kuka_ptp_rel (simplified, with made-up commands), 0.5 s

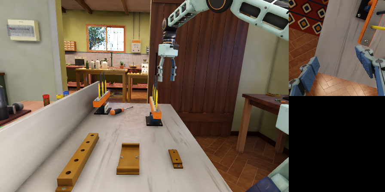R joints 28 54 -44 57 34 81 163, 461 -467 202, 0 0 -100, 73 68 0, 80. Torso joints 345. Base. Camera 457 424 293, 14 -97 -22, -99 -15 3

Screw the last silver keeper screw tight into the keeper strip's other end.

PTP_REL {A1 0.15, A2 -0.01, A3 -0.02, A4 -0.14, A5 0.00, A6 0.15, A7 -0.08}
